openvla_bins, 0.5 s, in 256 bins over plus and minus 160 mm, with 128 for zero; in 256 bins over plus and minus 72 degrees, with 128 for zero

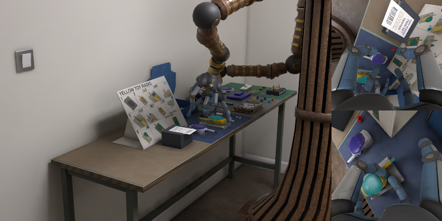R 229 42 2493, -27 95 -18, 45 29 85, 16, tips 0 -16 164, 117 0 177, 0 19 164, -134 0 166. L 169 -22 2242, -33 88 35, -72 0 -69, 80, tips 0 50 179, 50 0 179, 0 -50 179, -50 0 179. Base. Camera 783, -1 -96 -28

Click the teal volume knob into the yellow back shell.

128 128 127 135 129 124 17 128 128 127 147 128 116 128 125 126 120 128 123 128 128 128 128 128 128 104 128 128 128 128 128 128 128 128 128 128 128 128 128 128 128
